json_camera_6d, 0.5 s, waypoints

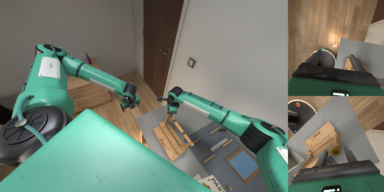R 187 121 768, 1 63 78, -1 -78 63, 56. L -95 83 739, -9 52 85, 89 -35 30, 97. Base. Head 32 50. Camera 933, 0 -64 -77
{"right": {"position": [0.187, 0.121, 0.768], "rotation": [-1.000, 0.014, 0.002, -0.010, -0.776, 0.631], "gripper": 0.056}, "left": {"position": [-0.095, 0.083, 0.739], "rotation": [-0.449, -0.784, 0.428, 0.889, -0.346, 0.299], "gripper": 0.097}, "base": [0.000, 0.000, 0.000], "head": [0.562, 0.872]}

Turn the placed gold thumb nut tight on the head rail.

{"right": {"position": [0.187, 0.120, 0.767], "rotation": [-0.495, 0.674, -0.548, -0.869, -0.377, 0.321], "gripper": 0.056}, "left": {"position": [-0.095, 0.083, 0.739], "rotation": [-0.449, -0.785, 0.427, 0.889, -0.346, 0.299], "gripper": 0.097}, "base": [0.000, 0.000, 0.000], "head": [0.561, 0.872]}
